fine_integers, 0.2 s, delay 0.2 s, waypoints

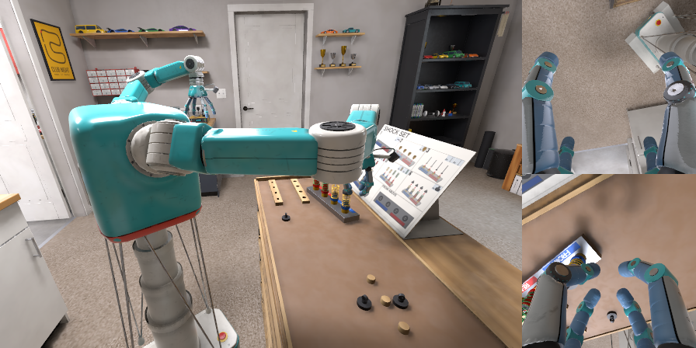R 513 -413 1007, 0 -1 -100, -98 20 0, 30, tips 0 -22 123, 23 0 123, 0 22 123, -23 0 123. L 368 328 1180, -1 0 -100, 0 -100 0, 126, tips 0 73 123, 73 0 123, 0 -73 123, -73 0 123. Base. Camera -101 -763 1327, 55 74 -37, 79 -61 -4
51261,-41344,100657,19852,-24308,97,3038,0,-2212,12259,2289,0,12328,0,2166,12279,-2310,0,12341,36794,32814,117957,31398,-2,-201,12610,0,7273,12312,7280,0,12308,0,-7278,12309,-7280,0,12308,0,0,0

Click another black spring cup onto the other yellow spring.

45913,-48730,98320,22013,-22372,-3,3245,0,-2328,12360,2412,0,12325,0,2264,12284,-2450,0,12332,36798,32865,117934,31412,0,-16,12610,0,7273,12311,7280,0,12308,0,-7278,12309,-7280,0,12308,32,-6,0
